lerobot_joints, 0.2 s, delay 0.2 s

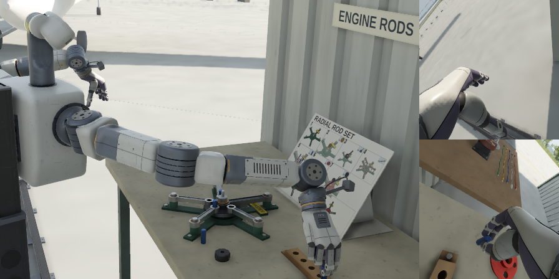R joints 105 85 -115 57 -121 83 -87, 361 -829 94, 1 0 -100, -44 -90 0, 7, tips 15 35 124, 24 58 125, 6 56 125, -10 40 62, -21 40 56. L joints 99 90 -85 120 -113 80 -124, 470 450 202, 0 0 -100, -91 -42 0, 96, tips 15 12 123, 21 -106 124, 4 -106 125, -13 -107 122, -28 -104 102. Torso joints 682. Base. Camera -609 -1533 796, 61 72 -32, 77 -64 3
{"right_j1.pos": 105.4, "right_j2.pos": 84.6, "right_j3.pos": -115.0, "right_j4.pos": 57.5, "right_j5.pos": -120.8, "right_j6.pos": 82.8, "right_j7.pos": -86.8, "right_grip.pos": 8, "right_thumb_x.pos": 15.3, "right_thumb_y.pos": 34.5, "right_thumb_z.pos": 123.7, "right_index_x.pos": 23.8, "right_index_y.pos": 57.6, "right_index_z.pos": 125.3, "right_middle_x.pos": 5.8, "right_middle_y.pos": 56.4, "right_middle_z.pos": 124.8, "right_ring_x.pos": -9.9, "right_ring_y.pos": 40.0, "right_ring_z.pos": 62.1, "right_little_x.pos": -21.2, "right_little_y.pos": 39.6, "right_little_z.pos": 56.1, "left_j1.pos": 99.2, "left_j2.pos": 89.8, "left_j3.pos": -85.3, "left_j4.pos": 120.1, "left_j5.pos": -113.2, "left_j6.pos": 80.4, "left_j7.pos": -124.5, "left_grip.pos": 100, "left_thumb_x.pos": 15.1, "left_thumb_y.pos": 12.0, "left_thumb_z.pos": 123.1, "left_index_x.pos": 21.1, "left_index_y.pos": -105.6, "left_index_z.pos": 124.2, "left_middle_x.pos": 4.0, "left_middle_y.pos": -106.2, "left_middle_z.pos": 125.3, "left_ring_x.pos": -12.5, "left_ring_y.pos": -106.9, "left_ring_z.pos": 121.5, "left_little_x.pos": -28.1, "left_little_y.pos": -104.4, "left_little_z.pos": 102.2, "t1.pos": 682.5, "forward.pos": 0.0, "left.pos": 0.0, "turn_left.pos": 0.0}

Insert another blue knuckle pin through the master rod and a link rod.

{"right_j1.pos": 105.8, "right_j2.pos": 83.9, "right_j3.pos": -111.2, "right_j4.pos": 74.6, "right_j5.pos": -120.0, "right_j6.pos": 101.7, "right_j7.pos": -65.5, "right_grip.pos": 0, "right_thumb_x.pos": 16.3, "right_thumb_y.pos": 44.5, "right_thumb_z.pos": 120.9, "right_index_x.pos": 23.0, "right_index_y.pos": 52.7, "right_index_z.pos": 123.3, "right_middle_x.pos": 5.7, "right_middle_y.pos": 50.9, "right_middle_z.pos": 122.8, "right_ring_x.pos": -9.9, "right_ring_y.pos": 40.9, "right_ring_z.pos": 57.8, "right_little_x.pos": -21.2, "right_little_y.pos": 40.7, "right_little_z.pos": 52.9, "left_j1.pos": 99.2, "left_j2.pos": 89.9, "left_j3.pos": -85.3, "left_j4.pos": 120.1, "left_j5.pos": -113.2, "left_j6.pos": 80.4, "left_j7.pos": -124.5, "left_grip.pos": 100, "left_thumb_x.pos": 15.0, "left_thumb_y.pos": 12.0, "left_thumb_z.pos": 123.1, "left_index_x.pos": 21.1, "left_index_y.pos": -105.6, "left_index_z.pos": 124.2, "left_middle_x.pos": 3.9, "left_middle_y.pos": -106.2, "left_middle_z.pos": 125.3, "left_ring_x.pos": -12.6, "left_ring_y.pos": -106.9, "left_ring_z.pos": 121.5, "left_little_x.pos": -28.2, "left_little_y.pos": -104.4, "left_little_z.pos": 102.2, "t1.pos": 682.5, "forward.pos": 0.0, "left.pos": 0.0, "turn_left.pos": 0.0}
